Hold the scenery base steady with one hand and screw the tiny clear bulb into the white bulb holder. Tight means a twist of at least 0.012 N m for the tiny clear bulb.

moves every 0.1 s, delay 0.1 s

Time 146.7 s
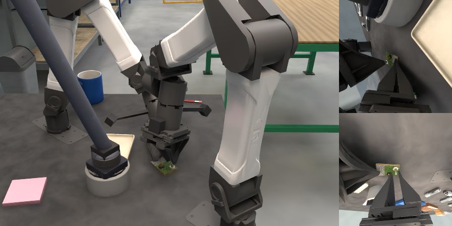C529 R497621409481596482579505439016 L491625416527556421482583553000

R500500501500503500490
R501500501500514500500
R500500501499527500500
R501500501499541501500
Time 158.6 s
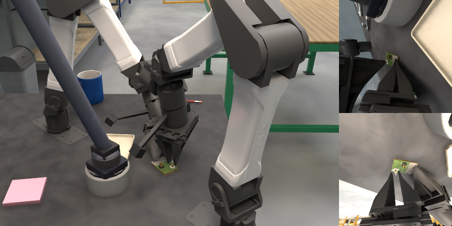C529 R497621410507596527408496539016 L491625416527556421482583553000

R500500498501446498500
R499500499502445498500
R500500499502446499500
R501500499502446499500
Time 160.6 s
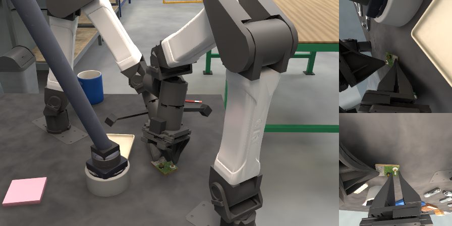C529 R497621409480597483578505437012 L491625416527556421482583553000

R500500499499541501500
R501501500499550501500
R502501500498554501500
R502501500498554502500
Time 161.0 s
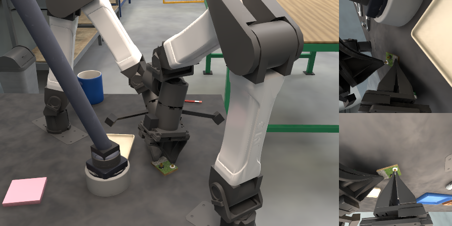C529 R497621409472596496529504405004 L491625416527556421482583553000

R502501499498554501500
R502502498498553501500
R503502499498554501500
R503502499498554501500
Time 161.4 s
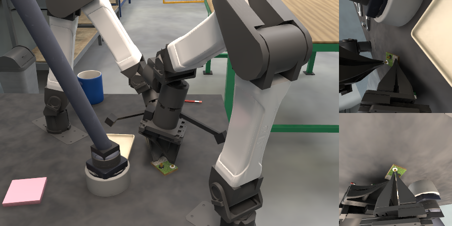C529 R497621410472595515457501410004 L491625416527556421482583553000

R503503499497555500500
R503503498497555500500
R503503498497554500500
R504503497497553500500
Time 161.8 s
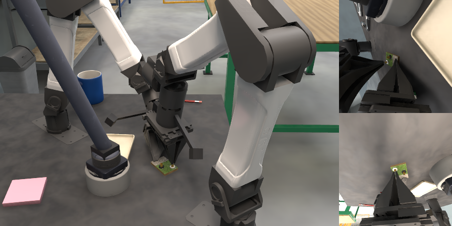C529 R497621410486595528407497465004 L491625416527556421482583553000

R503502497497554500500
R503502497497554500500
R503502496497546500500
R502502496497538500500
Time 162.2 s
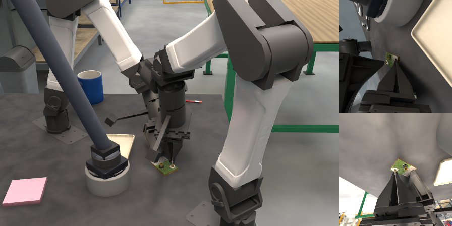C529 R497621410505596528407494537004 L491625416527556421482583553000

R502502496497522499500
hold
hold
R502501496499486499512
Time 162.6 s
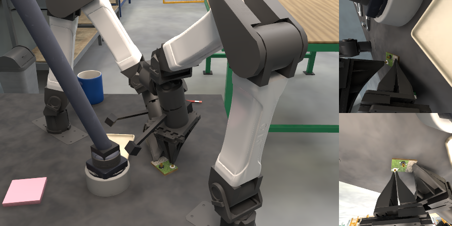C529 R497621410512596525421494561004 L491625416527556421482583553000

R502501496499472498500
R501502496500458497500
R500501497501450498500
R501500499502447499500
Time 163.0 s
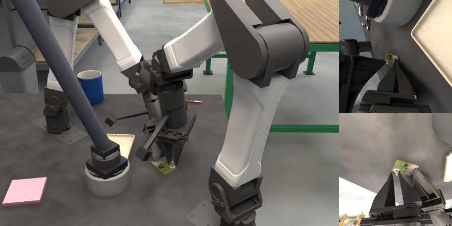C529 R497622410503596528403497522016 L491625416527556421482583553000

R500500499502446499500
R500500500501446499500
R500499500501445499500
R500499500502447499500
